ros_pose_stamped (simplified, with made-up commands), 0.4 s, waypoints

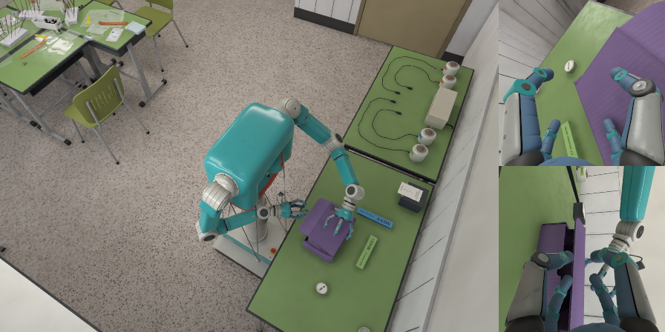R 298 18 912, 76 63 -13, 55 -53 64, 36, tips 0 -25 123, 25 0 123, 0 25 123, -28 0 123. L 490 -17 927, 4 -83 -56, -100 -3 -2, 100, tips 0 57 123, 56 0 123, 0 -57 123, -56 0 123. Base. Camera 523 -735 2501, -32 44 -84, 84 54 -4
right_pose: {position: {x: 0.2976, y: 0.0180, z: 0.9124}, orientation: {x: 0.576, y: 0.483, z: 0.660, w: 0.005}}
right_gripper: {position: 0.0359}
right_thumb: {thumb_x: 0.0000, thumb_y: -0.0246, thumb_z: 0.1231}
right_index: {index_x: 0.0247, index_y: 0.0000, index_z: 0.1233}
right_middle: {middle_x: 0.0000, middle_y: 0.0247, middle_z: 0.1234}
right_ring: {ring_x: -0.0282, ring_y: 0.0000, ring_z: 0.1227}
left_pose: {position: {x: 0.4899, y: -0.0175, z: 0.9270}, orientation: {x: 0.631, y: -0.618, z: 0.345, w: 0.318}}
left_gripper: {position: 0.1002}
left_thumb: {thumb_x: 0.0000, thumb_y: 0.0570, thumb_z: 0.1235}
left_index: {index_x: 0.0562, index_y: 0.0000, index_z: 0.1235}
left_middle: {middle_x: 0.0000, middle_y: -0.0566, middle_z: 0.1230}
left_ring: {ring_x: -0.0561, ring_y: 0.0000, ring_z: 0.1233}
base: {forward: 0.0000, left: 0.0000, turn_left: 0.000}

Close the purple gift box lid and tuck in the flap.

right_pose: {position: {x: 0.3009, y: 0.0183, z: 0.8855}, orientation: {x: 0.459, y: 0.517, z: 0.722, w: 0.012}}
right_gripper: {position: 0.0362}
right_thumb: {thumb_x: 0.0000, thumb_y: -0.0247, thumb_z: 0.1231}
right_index: {index_x: 0.0251, index_y: 0.0000, index_z: 0.1235}
right_middle: {middle_x: 0.0000, middle_y: 0.0247, middle_z: 0.1235}
right_ring: {ring_x: -0.0254, ring_y: 0.0000, ring_z: 0.1237}
left_pose: {position: {x: 0.4899, y: -0.0175, z: 0.9267}, orientation: {x: 0.631, y: -0.617, z: 0.345, w: 0.318}}
left_gripper: {position: 0.1004}
left_thumb: {thumb_x: 0.0000, thumb_y: 0.0564, thumb_z: 0.1234}
left_index: {index_x: 0.0562, index_y: 0.0000, index_z: 0.1232}
left_middle: {middle_x: 0.0000, middle_y: -0.0562, middle_z: 0.1229}
left_ring: {ring_x: -0.0573, ring_y: 0.0000, ring_z: 0.1234}
